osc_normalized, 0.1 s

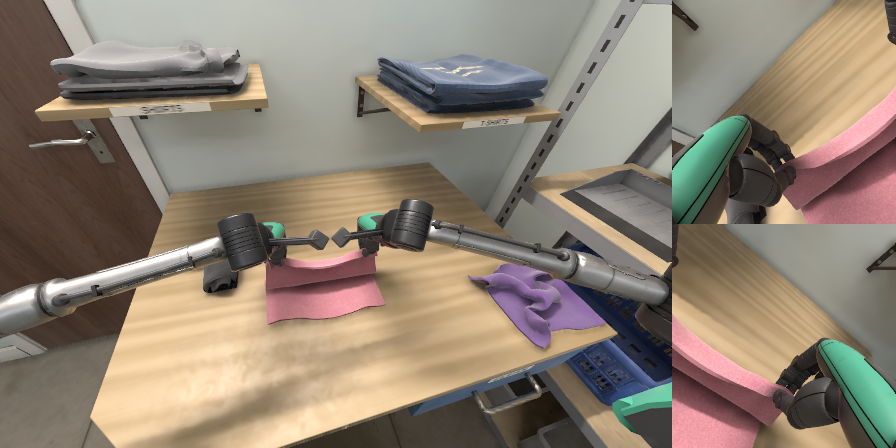R 500 -176 893, 9 -1 -100, 100 1 9, 0, tips 16 45 121, 18 61 126, 4 57 125, -13 52 121, -27 54 109. L 507 19 895, 9 -1 -100, -99 12 -9, 0, tips 18 -44 121, 22 -60 126, 4 -57 125, -12 -52 122, -28 -53 109. Base. Head -12 36. Camera 129 -18 1328, 73 -17 -66, -21 -98 2

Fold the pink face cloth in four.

[0.046, -0.002, 0.007, 0.000, 0.000, 0.000, 1.00, 0.000, 0.000, 0.000, 0.000, 0.000, 0.000, 0.000, 0.000, 0.000, 0.000, 0.000, 0.000, 0.000, 0.000, 0.000, 0.047, -0.002, 0.008, 0.000, 0.000, 0.000, 1.00, 0.000, 0.000, 0.000, 0.000, 0.000, 0.000, 0.000, 0.000, 0.000, 0.000, 0.000, 0.000, 0.000, 0.000, 0.000, 0.000, 0.000, 0.000, 0.000, 0.000]
